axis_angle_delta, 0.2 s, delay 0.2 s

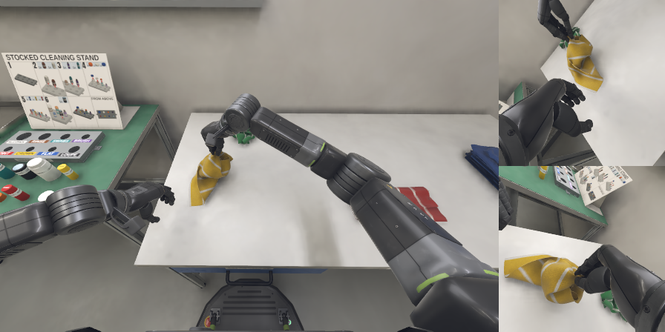R 532 119 932, 4 4 -100, 57 82 6, 0, tips 14 37 125, 21 50 126, 3 49 126, -12 47 122, -28 49 109. L 340 259 878, 2 -1 -100, -93 38 -2, 43, tips 15 -18 124, 21 -76 125, 4 -76 125, -12 -77 122, -28 -79 109. Base. Head 0 47. Camera 94 3 1372, 65 0 -76, 0 -100 0

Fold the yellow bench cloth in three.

right position: -2.7 -5.0 1.2; rotation: 0.01 0.04 -1.00 8.5; thumb: 0.2 1.1 -0.3; index: 0.0 -0.8 -0.2; middle: 0.1 -0.3 -0.2; ring: 0.0 0.1 0.0; little: 0.0 0.1 0.0
left position: 0.0 0.0 0.0; gripper: 4.3; thumb: 0.0 0.0 0.0; index: 0.0 0.1 0.0; middle: 0.0 0.0 0.0; ring: 0.0 0.0 0.0; little: 0.0 -0.1 0.0
base: 0.0 0.0 0.0
